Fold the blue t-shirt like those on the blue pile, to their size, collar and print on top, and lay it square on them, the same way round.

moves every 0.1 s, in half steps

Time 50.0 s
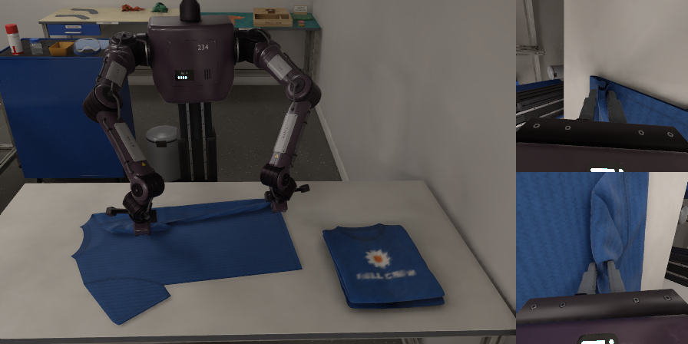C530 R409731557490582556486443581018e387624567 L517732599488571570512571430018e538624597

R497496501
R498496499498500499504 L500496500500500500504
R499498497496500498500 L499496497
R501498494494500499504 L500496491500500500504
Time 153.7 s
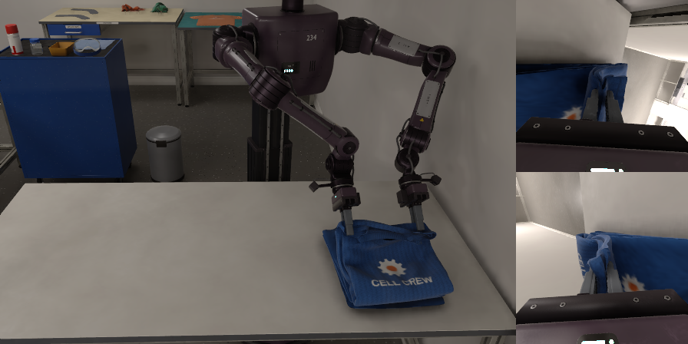C530 R569705515509568428491573568013e509605549 L623705522509568427508427432011e649607622

hold
R497498501
hold
R497498501 L498498499e495496488
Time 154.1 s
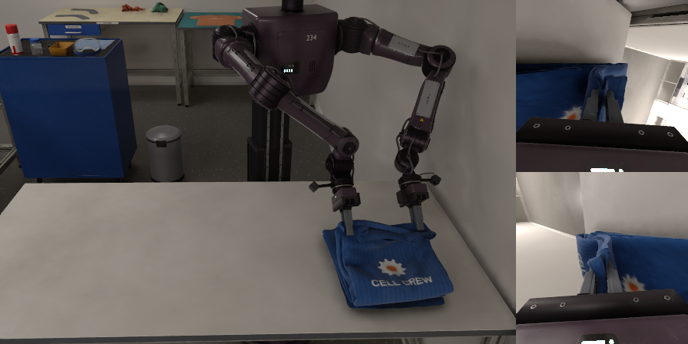C530 R569705515509569428491573568013e509605549 L623705522509568428508427432011e649607622

R498498499 L497496496
hold
hold
hold
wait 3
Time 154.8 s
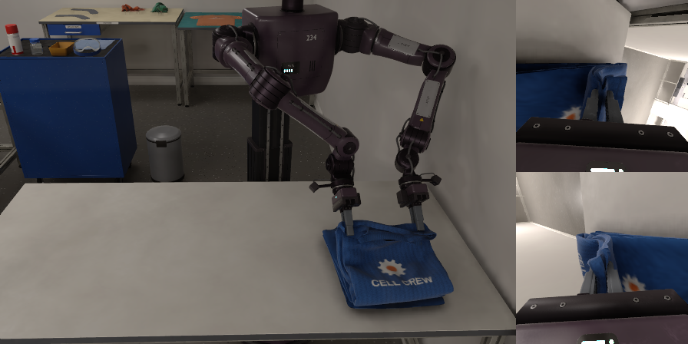C530 R569705514509569428491573568013e509605549 L623705521509568427508427432011e649606621

R497500505498500499500 L497500505
R497502510 L497502510
R495504513498500499500 L497502514497500501500
R495504518 L495504518
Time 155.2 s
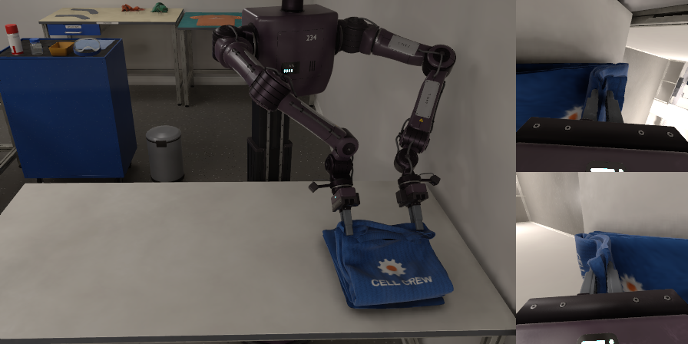C530 R569706516509568427492573567013e509606549 L622706523509568427509426433011e649606622

R495506522498500499500 L495506522
R495508522496500500500 L495508522496500498500e502516513
R494510524 L494510524e503524520
R493512526 L495512527
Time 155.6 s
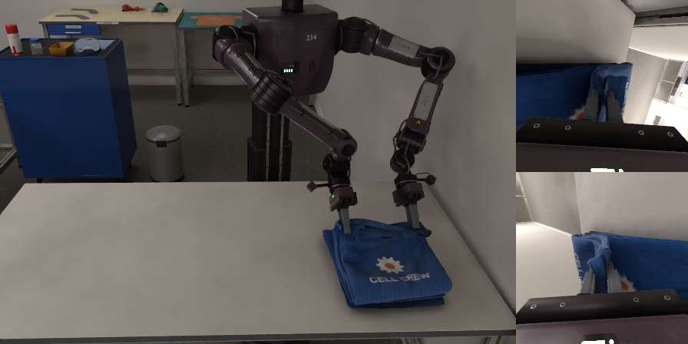C530 R568708521509567426492575566013e510609550 L622708528509567426508426434011e650609626

R495514527498500499500 L496514525497500501500
R496516525496500498500 L496516525
R495518522 L494516524496498498500
R493518521e496530507 L495518522e497518510
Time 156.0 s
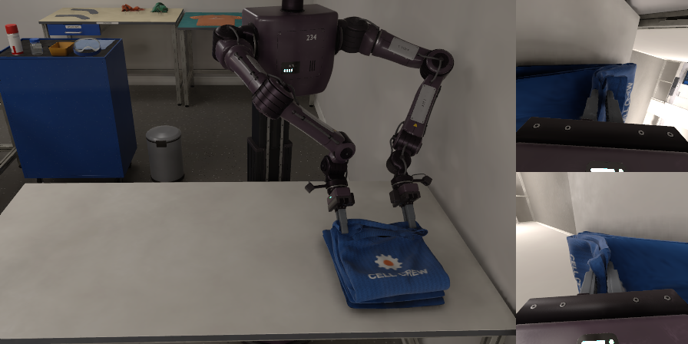C530 R568712526510565425492576565013e511613552 L621712533510565425508424435011e650611628

R493518521497500501500e493530508 L493520521497500501500e500524513
R494520519 L495520518e497520510
R497520519498500499500 L496518516
R497518514 L497518514498500499500
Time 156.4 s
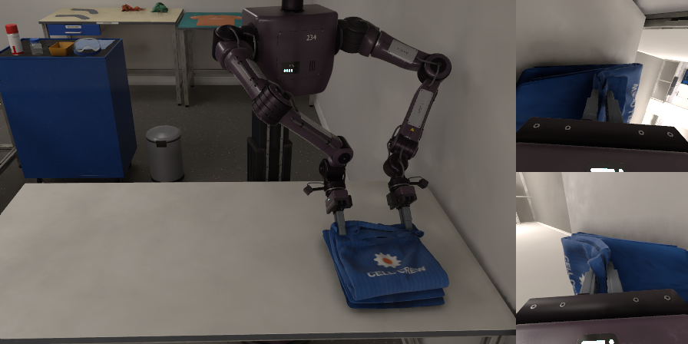C530 R567717530510565424492576564013e511619554 L621717537509565424509424436011e650616630

R496516512 L495516513
R497512510 L495512509
R495510509 L496510507
R496506507 L499506506
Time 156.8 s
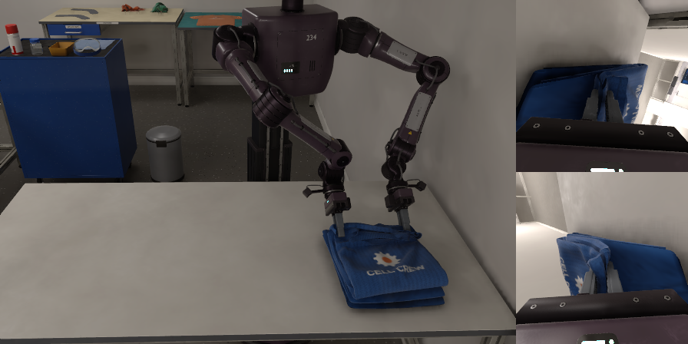C530 R567720532510565424492576564013e511621555 L620720538509564424508423436011e649618630

R498502504e496508503 L500502504
L498500504
hold
hold
hold
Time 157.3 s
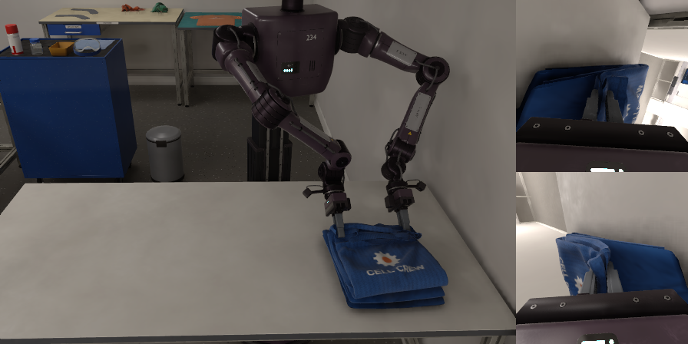C530 R567720532510565424492576564013e511622555 L620720539509564424508423436011e649618630

hold
R496498503500500500504 L499498502500500500506
R496498503502500501510 L499498502503500499510
L496498503503500499504
R496498503503500499511 L496498503502500501513
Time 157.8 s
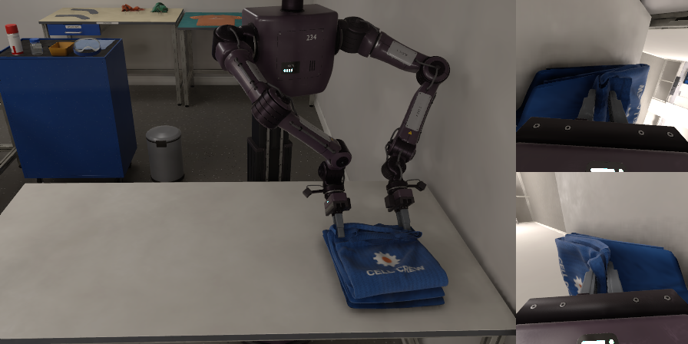C530 R567720532509566425492575565015e510622555 L620721539509566425508424435021e649618630

R497500505504500500500 L498498504504500502500
R498500504504500500511 L498498504504500500517
R498498504
R497498505504500500500 L497498505504500500500
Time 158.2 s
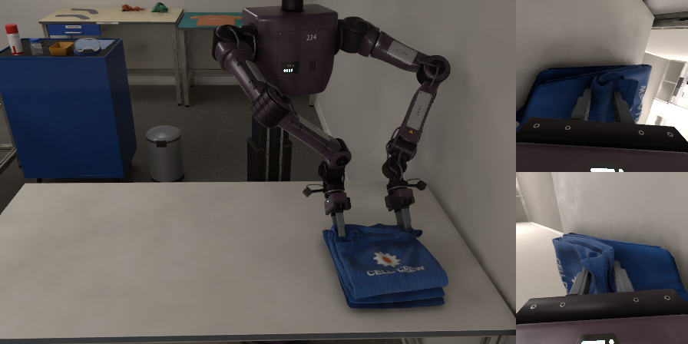C530 R567721533509568427492573567034e510621554 L620721540509568427508426433034e650617630

R495500509509500500500 L495500509511500501500
R496500512512500502500 L496500512513500500500
R495500518515500501500 L495500518515500501500
R494500524517500502503 L495498522517500502503
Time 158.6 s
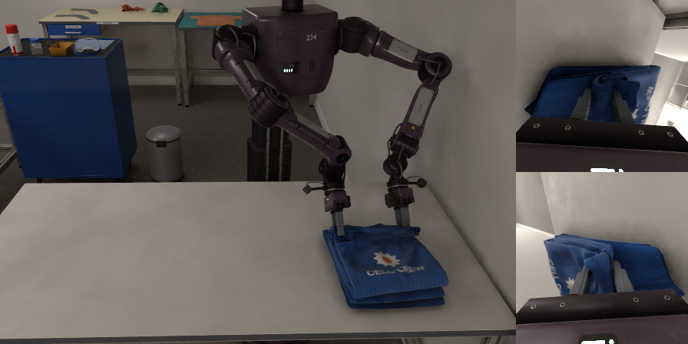C530 R567721536509575434491566574034e508620553 L620721542508575434509434426034e650615631

R495498527517500502500 L495498527517500502500
R494498528517500502504 L494498528517500502504
R494498528517500502500 L495498527517500502500
R495498527517500502500 L495498527517500502500
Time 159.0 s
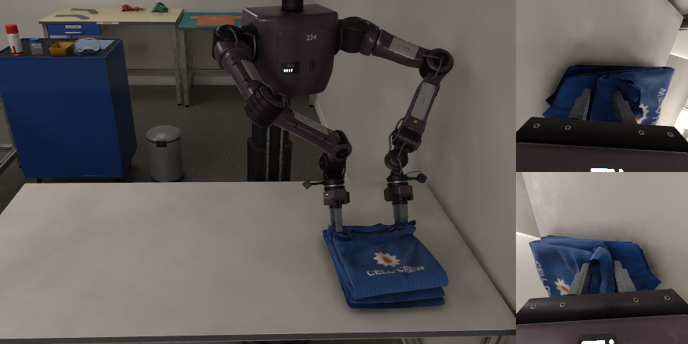C530 R566721542507583445490555583038e505619551 L619721548507583445510444418038e652612632

R494496524517500502500 L495496527517500502500
R494494524517500502500e495490493 L494494524517500502500
R496492525515500501500 L494492524517500502500e499486486
R494490524515500501500 L496490525515500501500e499486488
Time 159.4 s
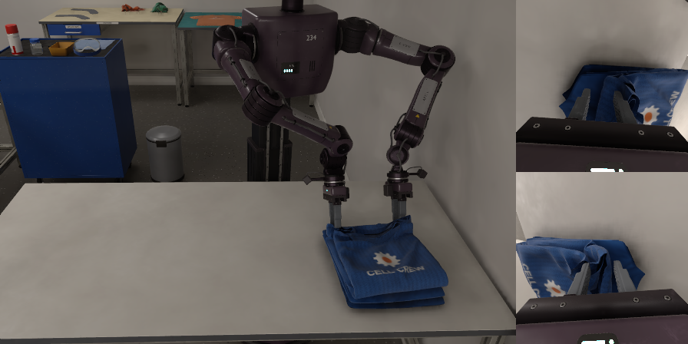C530 R565720547506589456489545589038e504618550 L619720554505589456511455411038e652610632

R493490521515500501500 L496488520515500501500
R495488518515500501500 L495488518515500501500
R498484512514500503500 L496486512515500501500
R497482505512500502497 L496484507513500500497
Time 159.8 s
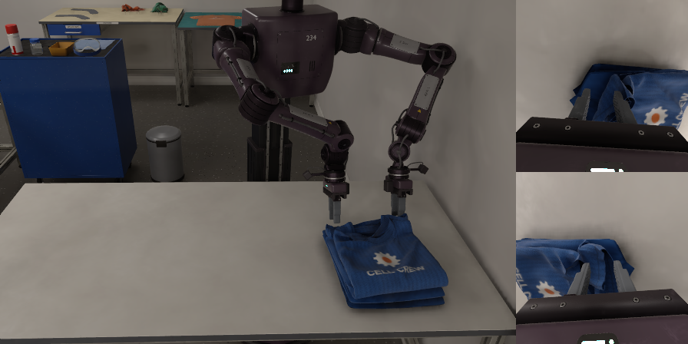C530 R565717550504594466488534593038e501616548 L618717557504594466512466407038e652607631

R497482501511500501500 L498480499511500501500
R498478499509500500495 L498478499511500501495
R498476495509500500500 L498474495509500500500
R499474490508500502500 L498472492507500499497
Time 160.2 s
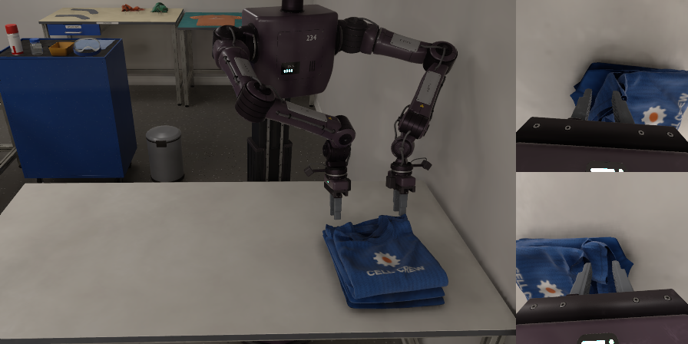C530 R565712549504596473488527595033e499614547 L618712556503596473512473405031e652605628

R499472490508500502500 L499472490509500500500
R499470488507500499497 L500470487508500502500
R500470487507500499500 L500470487506500501500
R499474486506500501500 L498472487506500501500
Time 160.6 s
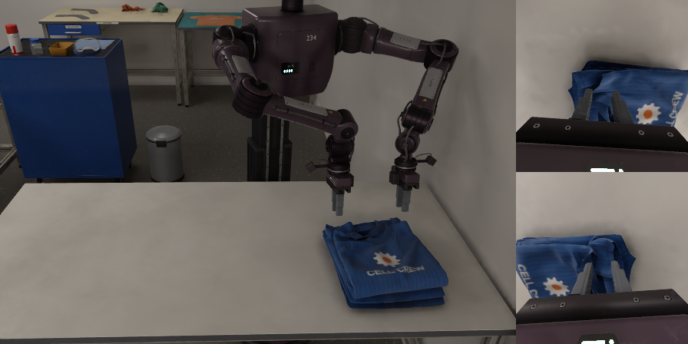C530 R566706546503598479488522597030e497610545 L619706553502598478512478403031e651603625

R498484492 L498482492
hold
hold
L499498502
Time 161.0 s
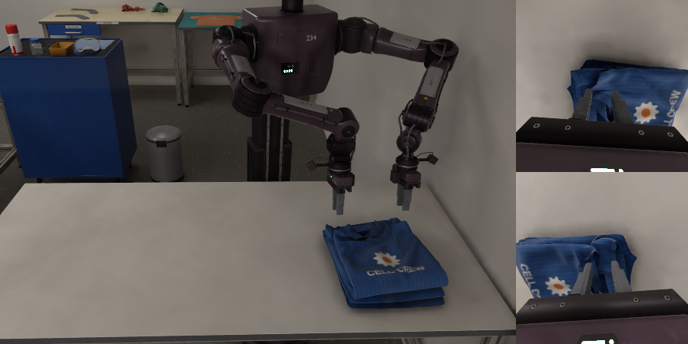C530 R565705545503598479487521597030e496609545 L619705552502598479512479403031e651602624

hold
hold
R506500481503500499497 L497500480503500499496
R514500462504500500495 L499500461504500500493
R519502453506500501500 L497502451504500500500
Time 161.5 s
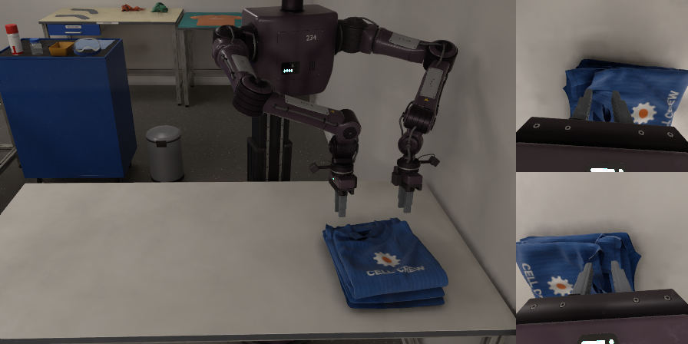C530 R567705541503598481487519597030e497609545 L619705548502598481512481403031e649602619

R520504454e526494507 L497504451504500500500
R518504458504500500500 L498504453504500500492
R517504459504500500493 L498504458504500500494
R514506462504500500500 L499506461504500500500
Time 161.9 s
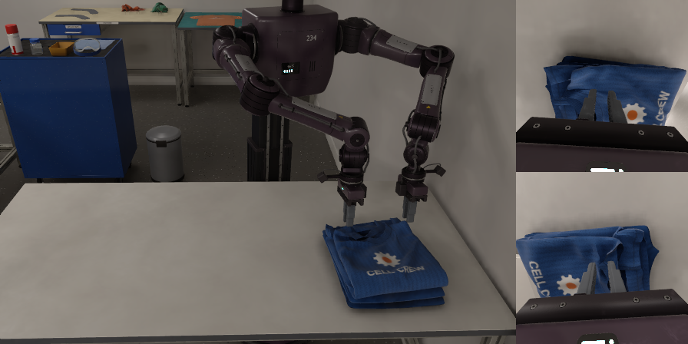C530 R572706531502599485487515598018e503609547 L619707537501599485512485402018e642604609

R516508463504500500497 L499508461506500501496
R513510464504500500500 L498508462507500499500
R511510467506500501497 L498508465505500498497
R511510472507500499500 L500510470504500500500
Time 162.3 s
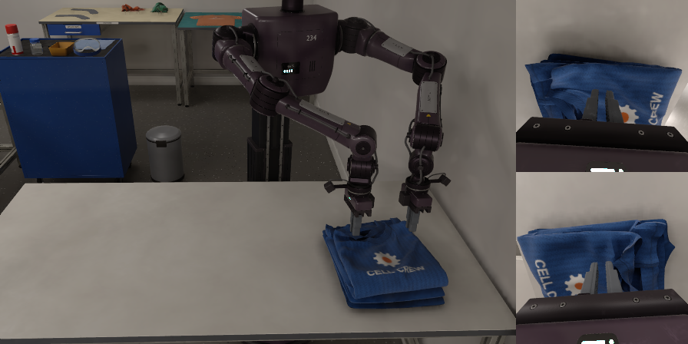C530 R576709522501599490487510599012e510610550 L619709528501599490512490401011e633606600

R509510480504500500500 L499510477504500500500
R503506490e529520522 L497506489
R500500500501500498500e510526515
Re501528510 L496496503500500500500
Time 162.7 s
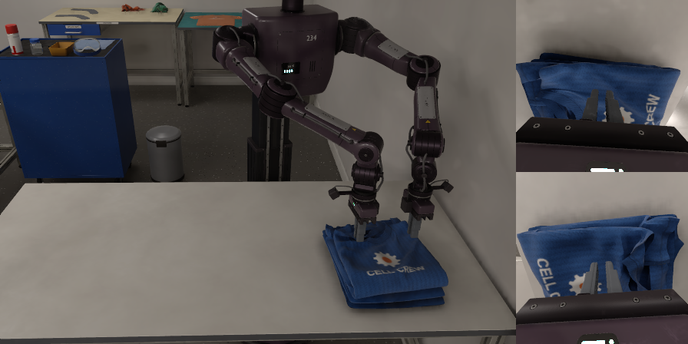C530 R578711519501600493487508599012e514614554 L619711524501600492512492401011e628607596

Re501528510
Re503528511
Re502526513 L499498502
Re502526513
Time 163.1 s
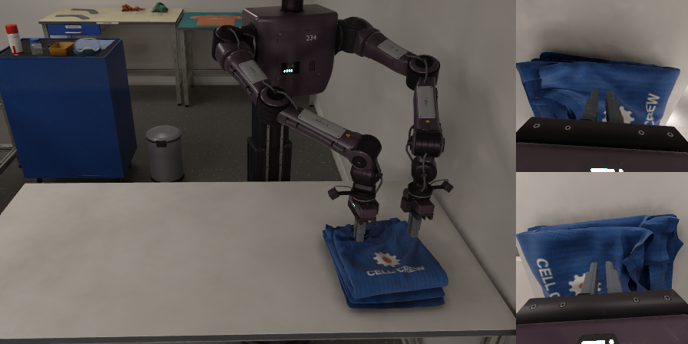C530 R578711519502600493487508599012e512620555 L619711524501600492512492401011e628607596

Re502526513
Re502524513
Re501526514
Re501524514
